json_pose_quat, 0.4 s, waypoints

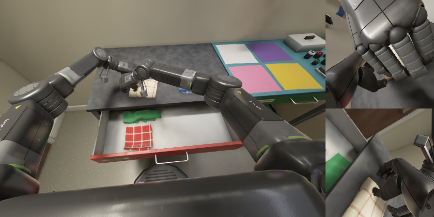R 548 137 889, 36 4 -93, -2 100 4, 34, tips 15 22 124, 21 71 126, 4 72 125, -13 72 122, -27 73 110. L 647 123 888, 32 -10 -94, 2 100 -10, 34, tips 15 -23 124, 21 -71 125, 4 -71 126, -12 -72 122, -28 -74 109. Base. Head -5 56. Camera 72 -5 1411, 54 -5 -84, -9 -100 0
{"right": {"position": [0.548, 0.137, 0.889], "rotation": [0.181, -0.006, 0.983, 0.020], "gripper": 0.034, "thumb": [0.015, 0.022, 0.124], "index": [0.021, 0.071, 0.126], "middle": [0.004, 0.072, 0.125], "ring": [-0.013, 0.072, 0.122], "little": [-0.027, 0.073, 0.110]}, "left": {"position": [0.647, 0.123, 0.888], "rotation": [0.165, 0.002, 0.985, -0.049], "gripper": 0.034, "thumb": [0.015, -0.023, 0.124], "index": [0.021, -0.071, 0.125], "middle": [0.004, -0.071, 0.126], "ring": [-0.012, -0.072, 0.122], "little": [-0.028, -0.074, 0.109]}, "base": [0.000, 0.000, 0.000], "head": [-0.087, 0.976]}

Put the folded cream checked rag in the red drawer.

{"right": {"position": [0.548, 0.137, 0.857], "index": [0.021, 0.071, 0.125]}, "left": {"position": [0.648, 0.124, 0.857], "thumb": [0.015, -0.022, 0.124], "index": [0.021, -0.071, 0.126], "middle": [0.004, -0.072, 0.126]}, "head": [-0.085, 0.976]}
